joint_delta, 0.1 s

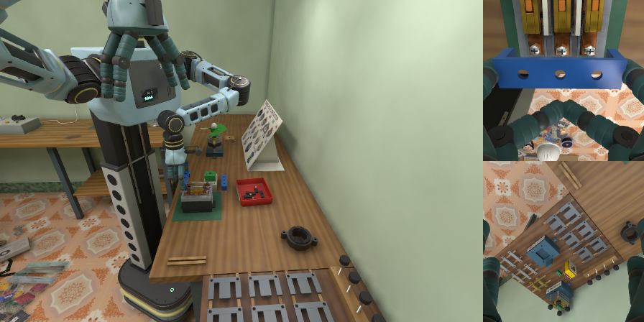R joints 135 61 -99 100 -62 115 144, 401 -299 507, 0 0 -100, 18 98 0, 112, tips 19 -66 131, 19 66 131, -19 66 132, -19 -66 131. L joints 77 -1 -106 111 -109 81 54, 238 -74 126, 1 2 -100, 49 -87 -1, 82, tips 18 47 130, 19 -52 131, -19 -5 124, -19 5 124. Torso joints 790. Base. Camera 721 -604 582, -36 80 -48, 91 42 3

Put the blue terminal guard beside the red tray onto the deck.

R500501500500500500500500t500500500r500501500 L499500498499498498499485t500454488i500568474m500526480r500474480 B500500500
